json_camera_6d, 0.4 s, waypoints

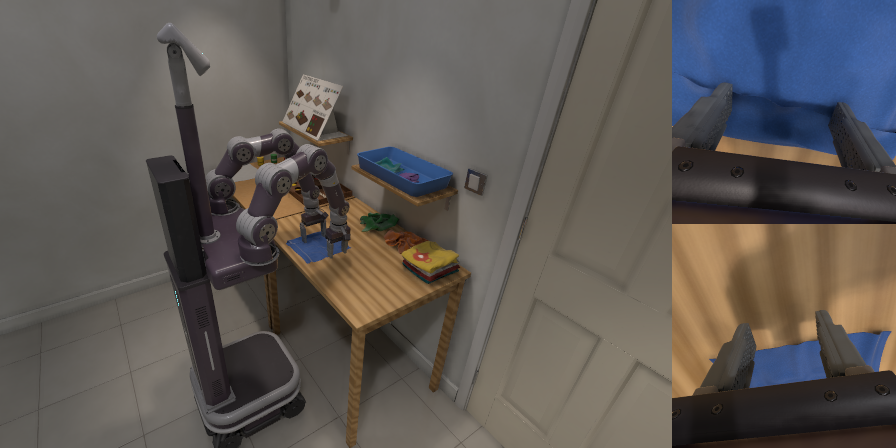R 5 120 1590, -4 84 54, -84 26 -47, 59. L -103 60 1754, 5 91 41, -84 26 -48, 94. Base. Camera 951, 2 -86 -50
{"right": {"position": [0.005, 0.120, 1.590], "rotation": [0.540, 0.468, -0.699, -0.841, 0.264, -0.473], "gripper": 0.059}, "left": {"position": [-0.103, 0.060, 1.754], "rotation": [0.540, 0.319, -0.779, -0.841, 0.257, -0.477], "gripper": 0.094}, "base": [0.000, 0.000, 0.000]}

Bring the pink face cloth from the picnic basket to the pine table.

{"right": {"position": [0.005, 0.120, 1.590], "rotation": [0.540, 0.468, -0.700, -0.841, 0.263, -0.473], "gripper": 0.059}, "left": {"position": [-0.112, 0.056, 1.767], "rotation": [0.539, 0.321, -0.779, -0.841, 0.256, -0.477], "gripper": 0.094}, "base": [0.000, 0.000, 0.000]}
